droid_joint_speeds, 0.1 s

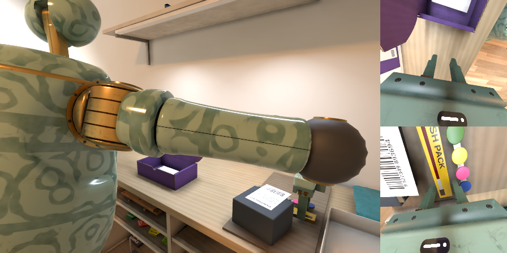R joints 85 70 -83 83 114 -94 -46, 514 -490 30, 0 1 -100, 100 -6 0, 42. L joints 90 48 -76 111 124 -120 10, 492 213 115, 0 0 -100, -100 5 0, 32. Torso joints 213. Base. Camera -89 -533 394, 78 58 -21, 59 -80 -1

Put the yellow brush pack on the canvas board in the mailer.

[-0.06, -0.02, 0.00, -0.04, -0.04, 0.08, -0.05, 0.62, 0.00, 0.00, 0.00, 0.00, 0.00, 0.00, 0.00, 0.70, 0.000, 0.000, 0.000, 0.00]
